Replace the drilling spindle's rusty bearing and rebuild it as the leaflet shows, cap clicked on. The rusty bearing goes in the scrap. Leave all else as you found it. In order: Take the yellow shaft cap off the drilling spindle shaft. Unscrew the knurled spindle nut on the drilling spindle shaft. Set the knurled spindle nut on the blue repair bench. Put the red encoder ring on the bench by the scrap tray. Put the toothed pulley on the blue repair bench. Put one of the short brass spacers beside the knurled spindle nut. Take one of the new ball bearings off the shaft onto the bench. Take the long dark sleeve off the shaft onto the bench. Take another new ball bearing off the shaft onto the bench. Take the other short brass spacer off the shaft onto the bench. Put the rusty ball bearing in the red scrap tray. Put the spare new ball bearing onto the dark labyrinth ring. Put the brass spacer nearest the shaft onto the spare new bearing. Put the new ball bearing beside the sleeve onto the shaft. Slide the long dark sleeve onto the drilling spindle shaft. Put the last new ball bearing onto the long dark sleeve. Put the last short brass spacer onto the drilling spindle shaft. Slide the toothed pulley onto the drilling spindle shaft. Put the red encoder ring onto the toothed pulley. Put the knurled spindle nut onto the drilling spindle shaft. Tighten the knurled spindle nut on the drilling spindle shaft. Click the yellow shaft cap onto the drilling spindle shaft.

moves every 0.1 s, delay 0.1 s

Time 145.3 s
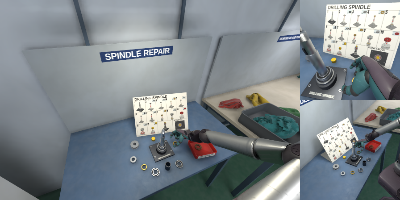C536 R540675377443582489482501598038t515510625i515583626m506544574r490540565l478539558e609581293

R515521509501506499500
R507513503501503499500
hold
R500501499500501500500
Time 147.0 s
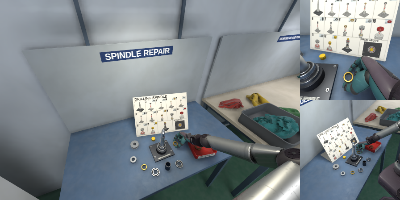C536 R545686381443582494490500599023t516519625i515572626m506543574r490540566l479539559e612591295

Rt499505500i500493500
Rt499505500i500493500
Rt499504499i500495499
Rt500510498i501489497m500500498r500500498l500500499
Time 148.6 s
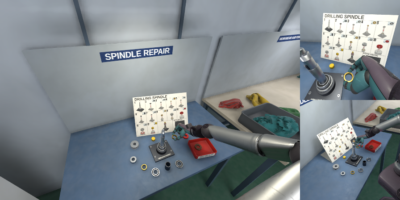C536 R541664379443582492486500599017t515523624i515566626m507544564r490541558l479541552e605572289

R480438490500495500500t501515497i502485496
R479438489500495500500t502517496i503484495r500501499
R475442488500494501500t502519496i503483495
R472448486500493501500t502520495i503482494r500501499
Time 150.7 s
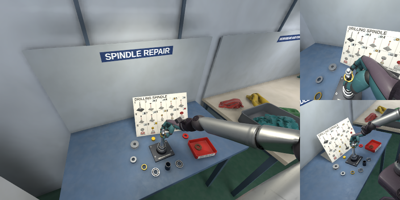C536 R519647368445582481468500595017t516523624i515566626m507545563r490543556l478542551e596560287

R500541499
R500539499
R500532499i501491498
R500524499t501511498i502490498
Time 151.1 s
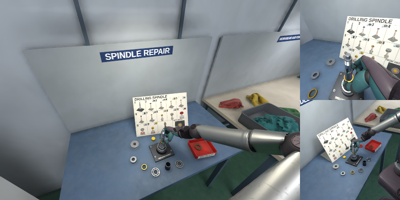C536 R519662368445582481468500595017t516522624i515565625m507545563r490543556l478542551e601570294

R500514499
Rt500510499i501490498
hold
Rt500512498i501489497
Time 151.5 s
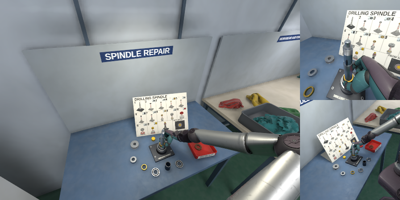C536 R519668368446582481468500595017t516523625i515566626m507545563r490543556l478542551e602575297

Rt500513497i502487496
Rt500511498i501489497
R500500498500501500500t500504499i500496499
Rt500499500i500501500
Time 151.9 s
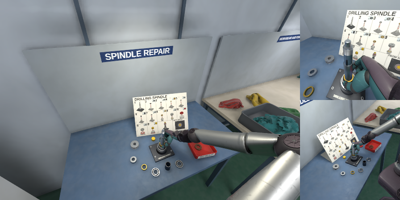C536 R519668368446582481468500595017t516523625i515566626m507545563r490543556l478542551e602575297

Rt500496500i500504500
Rt500495500i500505500
Rt499484499i500519499m500499505r500499502l500499501
R501498500t499485499i500522499m500500506r500498506l500498505
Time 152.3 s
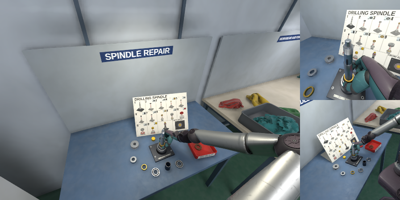C536 R519668368445582482468500595024t516519625i515570626m507545563r490543556l478542551e602575297

R506494501t499489500i500516500m500500506r500499505l500499504
R513490503i500505500m500500506r500499503l500499503
R523491505500501500500m500499505r500500502l500500502
R531495504r500500502
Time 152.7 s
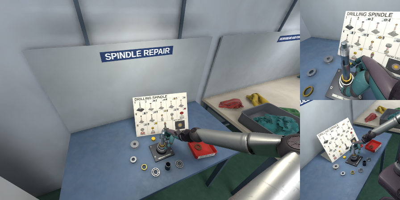C536 R522666369445582482469500595046t515505625i515589625m507544571r490541561l478540555e603574296

R536504492500504500500m500500502r500500502l501500502
R536513476500507500500r500500502l501500502
R533521460500510500500r500500502
R530525451500512499500r500500502l500500502
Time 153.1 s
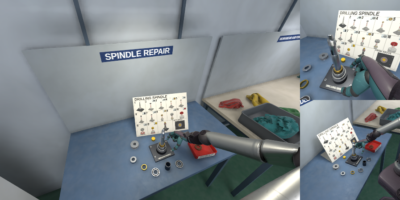C536 R533668367445582484473500596045t515505625i515588625m507544574r490541564l478540558e608575288

R526526450500512499500
R522525455500511500500r500499501
R516523466500508500500
R510520478
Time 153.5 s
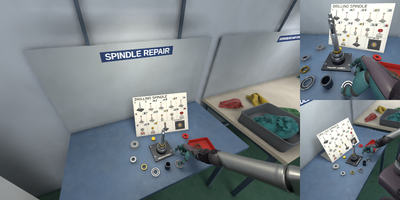C535 R544678349443582494489500599045t515505625i515588625m507544574r490540566l478540559e616580271

R504513489500502500500
R501506495
hold
hold
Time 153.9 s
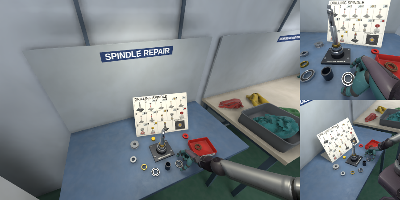C536 R545682345443582495492500600045t515505625i515588625m507544574r490540566l478540559e619585266

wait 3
R500500500
hold
hold
R499499500
hold
hold
R499504499t500504500i500495500
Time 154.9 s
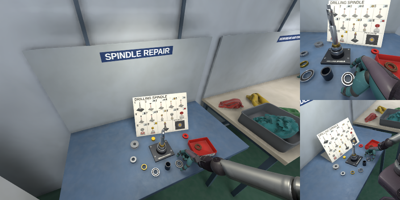C536 R545682345443582495492500600045t515505625i515588625m507544574r490540566l478540559e619585266

R498508499499500500500
R498510499i500495500
R499509499t500503500i500495500
Rt500503500i500495500
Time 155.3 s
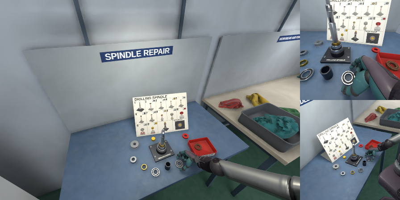C536 R545685345443582494492501600039t515509625i515583625m507544574r490540566l478540559e620587267

Ri500495500
Rt500503500i500495500
Rt500503500i500495500
Rt500504500i500495500
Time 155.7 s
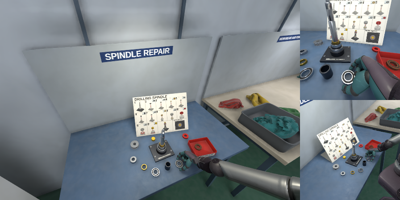C536 R545686345443582495492501600035t515511625i515578625m507544574r490540566l478540559e620588268

Rt500504500i500495500
Rt500504500i500495500
Rt500505500i500495500
Rt500502500i500497500
Rt500509499i501491498m500500498r500500498l501500499
Rt501515497i502484496m500500497r500500497l501500497
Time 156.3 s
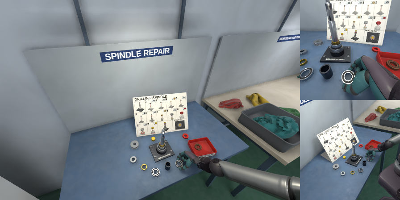C536 R545686345443582495492501600028t515515625i515574626m507544574r490540566l478540559e620588267

R499499500t501518497i502482496m500500497
R498490500t501519496i502482496m500500497r500500497
R497478502m500500497r500500497l501500498
R494462504500498500500m500500497l501500498
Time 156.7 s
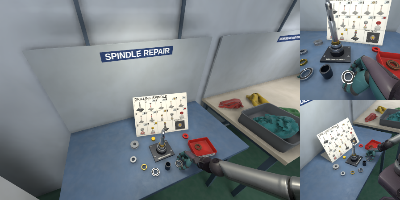C536 R545686345443582494492501600026t515517624i515572625m507544571r490540563l479540557e620587268

R490449508500497500500t501515498i501484497m500500497r500500497l500500498
R487440511500496500500t502517497i502483496m500500497l500500498
R484437513500496500500i502482496m500500497r500501497l500500498
R483436514500496500500m500500497l500501498
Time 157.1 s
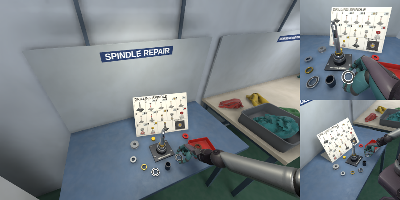C536 R543672347443582493489501599026t515517624i515573626m507544567r490540560l479540555e612572266

R483436514500496500500l500501498
R482437515500495500500
R480438517501495501500t501518497m500501498r500501499l500501499
R475443522500493501500
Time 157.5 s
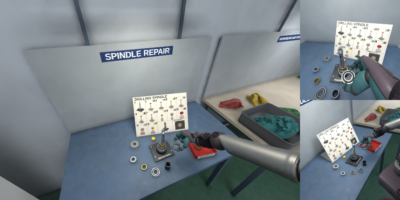C536 R536646353444583490483501599026t515517624i515572626m507544564r490541557l478541552e599556263

R470450526500492501500
R466466530500491501500r499501499
R466484530500491501500
R474501523500493500500
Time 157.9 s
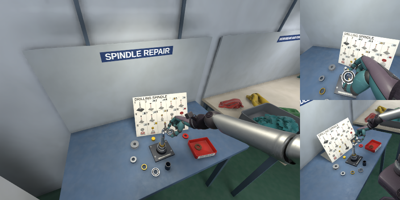C536 R527628362445582485474501597026t515517624i515572626m507545562r490542557l478541551e590550268

R484510514500496500500
R494509505
hold
R500501499501500500500
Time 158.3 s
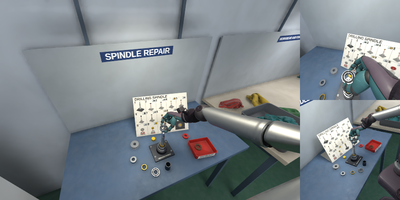C536 R519630368446582480468501595026t515517624i515572626m507545562r490542556l478542551e590552279

hold
hold
R500507499
R500517499501500501500
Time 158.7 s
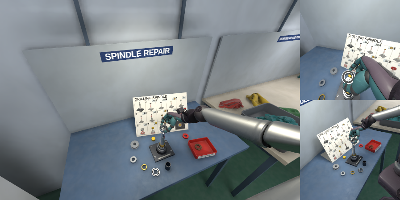C536 R519630368446582481468501595026t515517624i515572626m507545562r490542556l478542551e590552279

R500527499
R500534499
R499537499
R500538499
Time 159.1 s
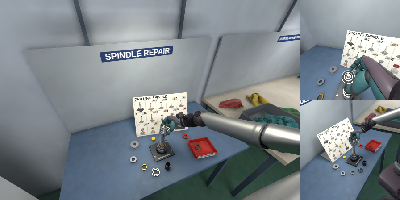C536 R519638368445582481468500595026t515517624i515572626m507545562r490542556l478542551e594557283

R500538499
R500538499
R500538499
R500536499
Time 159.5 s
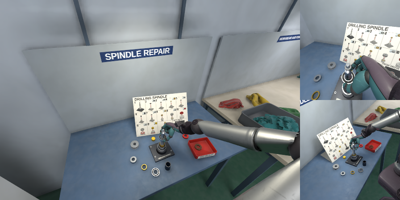C536 R519653368445582481468500595026t515517624i515572626m507545562r490542556l478542551e599565290

R500529499
R500521499
R500512499
hold
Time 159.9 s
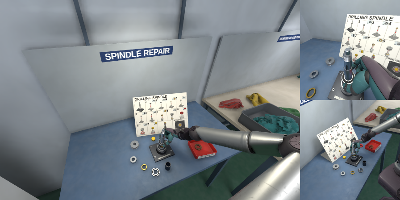C536 R519664368445582482468500595026t515517624i515572626m507545562r490542556l478542551e602573295

hold
hold
R499500499500501500500t501509499i501491498
Rt499500500i499500500
R500500499500501500500t500498500i500502500
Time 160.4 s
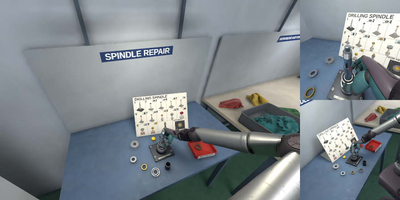C536 R519665368445582482468500595027t515517624i515572626m507545562r490542556l478542551e602573296

Rt500496500i500504500
R504495500t500492500i501511500m500499503r500499502l500499501
R510490502t500492500m500499507r501497503l500499504
R521489506t500497500i500506500m500498507r500499506l500499503
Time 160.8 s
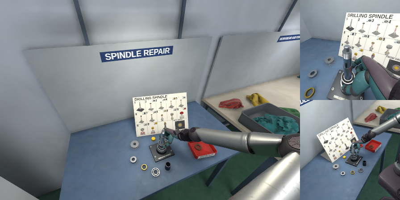C536 R520665368445582482469500595033t515512624i515577626m507545563r490542556l478541551e602573295

R530493507t500501500m500499507l501498504
R533498500m500500505r500500504l501499504
R529503487m500501504r500500502l501499504
R521507470r500500502
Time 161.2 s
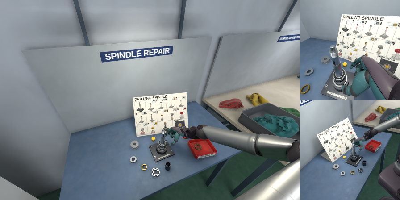C536 R530663370445582482469500595038t515510624i515584626m507543572r490540563l479539557e605573291

R513512456r500500502l500500502
R502515448r500500502
R491516446500501500500r500500502
R483515452
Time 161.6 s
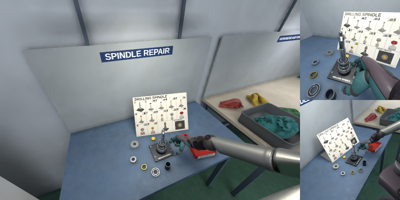C536 R534666357445582483469500595038t515510624i515584626m507544574r490540565l478539559e611574280

R479514460
R483514472
R488514482
R494510492
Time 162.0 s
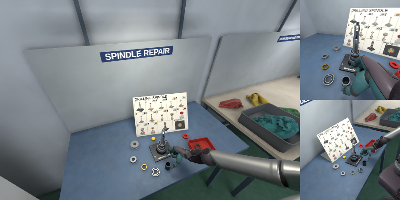C536 R528672343445582483470500595038t515510624i515584626m507544574r490540566l478539560e613576275

hold
R499501499
hold
hold
R500506499t500504500i500495500
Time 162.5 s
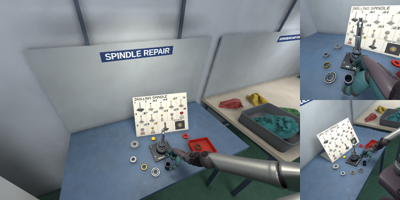C536 R527675341445582483470500595038t515510624i515584626m507544574r490540566l478539560e614578276

R500512499499500499500
R499516499t500504500
R499515499t500504500i500495500
Rt500504500i500495500
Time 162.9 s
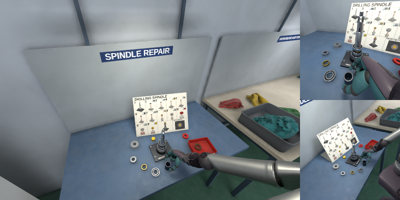C536 R527679340445582482470501595032t515514624i515579626m507544574r490540566l478539560e615580278

R500504499i500494500
Rt500504500i500494500
Rt500504500i500494500
Rt500504500i500494500
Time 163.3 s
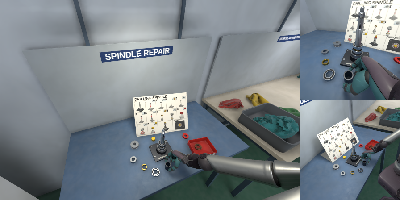C536 R526681340446582482470501595024t515518625i515572626m507544574r490540566l478539560e615583279

Rt500505500i500494500
Rt500505500i500494500
Rt500505500i500499500
Rt500505499i501492498r500500499
Rt501512497i502486496m500500497r500500497l501500497
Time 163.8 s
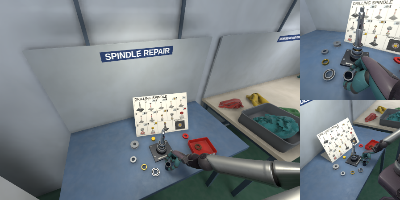C536 R527681340446582482470501595018t515522625i515567626m507544574r490540566l478539560e615582279

Rt501517496i503481494
Rm500500497r500500497
Rt501518495i502481494m500500497r500500497l501500497
R500498499m500500497
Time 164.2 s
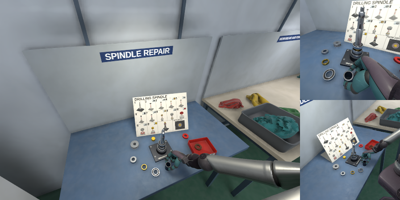C536 R527681340446582482470501595017t515523624i516565625m507544571r490540563l479539557e615582279

R500489500m500500497r500500497
R499478502t502518496m500500497r500500497l500500498
R498463506
R496451510m500500497r500501497l500501498
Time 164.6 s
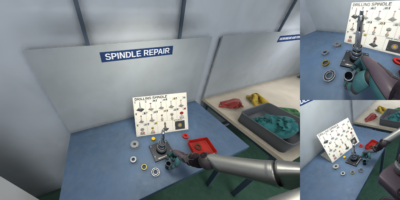C536 R527677341446582482470501595017t515523624i515565625m507544567r490540560l479539554e614579278

R495442514
R495438517m500500497l500501498
R495437518
R494437518500499501500i503482495m500501498r499501499l500501499
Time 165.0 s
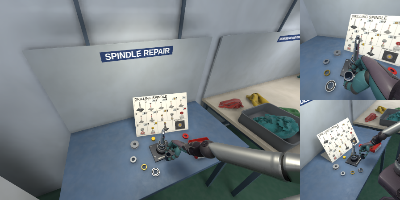C536 R525658346446582482470501595017t515523624i515565625m507544564r490541557l479540552e605564272

R494438520
R494438522
R493442525i503482494r500502499l500501500
R492448529
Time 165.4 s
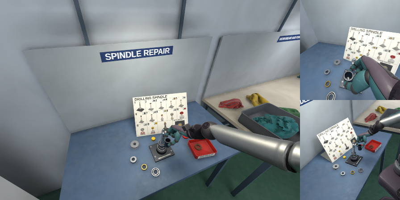C536 R523636353446582482469501595017t515523624i515565626m507545562r490541556l478541551e595553267

R491464532500499500500
R491480532
R493498525
R496509515
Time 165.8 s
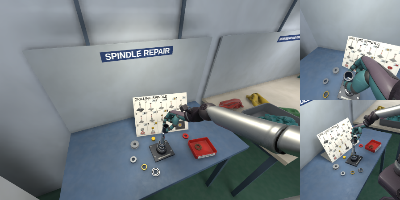C536 R520622364446582481468501595017t515523624i515565626m507545562r490543556l478542551e588549271

R499510506
hold
R500501499501500500500
hold
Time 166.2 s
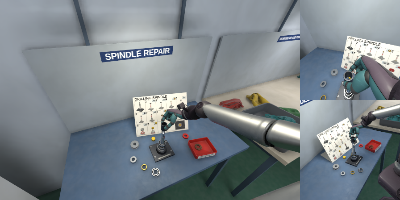C536 R519624368446582481468501595017t515523624i515565626m507545562r490543556l478542551e589550276

hold
R501509499
R500520499500500501500
R500531499
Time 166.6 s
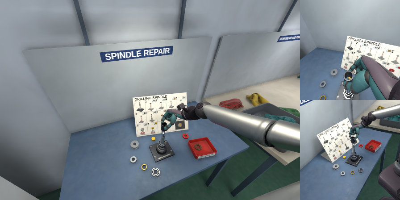C536 R519625368446582482468500595017t515523624i515565626m507545562r490543556l478542551e589551277

R500537499
R500541498
R500543498
R500542498
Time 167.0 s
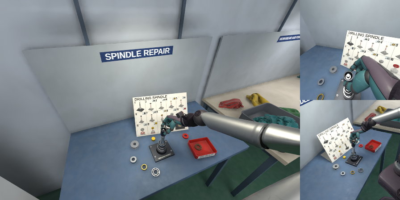C536 R519638368445582481468500595017t515522624i515565626m507545562r490543556l478542551e594557283

R500541499
R500534499
R500526499
R500514498
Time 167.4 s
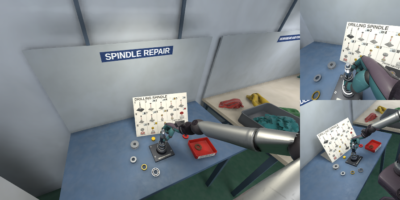C536 R519653368445581481468500595017t515523624i515565626m507545562r490543556l478542551e599565290

hold
hold
hold
Rt502514497i502486496
R500500499500499500500t501505499i501495499
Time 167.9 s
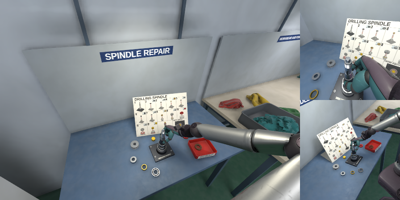C536 R519657368445582481468500595017t515523624i515566626m507545562r490543556l478542551e600567291

Rt500499500i500501500
R501499500t500496500i500503500
R506494501t500495500i500504500
R512490503t500483500i500519499m500499505r500498504l501498503
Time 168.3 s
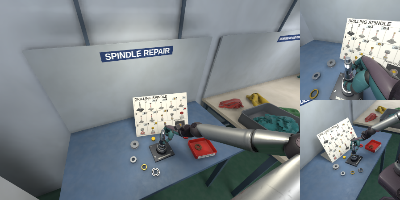C536 R519657368446582481467500595020t515521624i515568626m507545562r490543556l478542551e600568292

R522489505t500484500i500520499m500499506r500499504l500499503
R529491505t500489500i500515500m499501507r500498507l501498505
R530492494500498500500i500505500m499500506r500500504l500499503
R525491480500497500500m499500505r500500504l500500502
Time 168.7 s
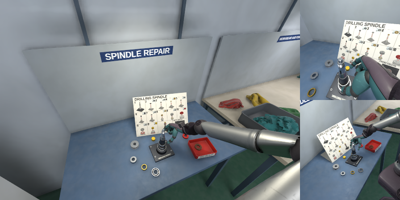C536 R526654370446582481467500595045t515506624i515587625m507544568r490541560l478540554e602567288

R515491461500495500500m500499504r500500502l500500502
R504494448500494500500r500500502
R492504443500493500500
R482516446500493500500r500500502l500500502
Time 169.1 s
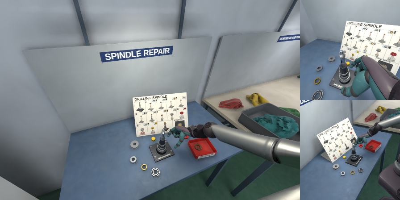C536 R532651359447582478463500593045t515505624i515588626m506544574r490541564l478540557e605566276

R473528454500493500500r500499501
R467537463500493500500r500499501
R463542471500494500500l501499501
R462545478500495500500
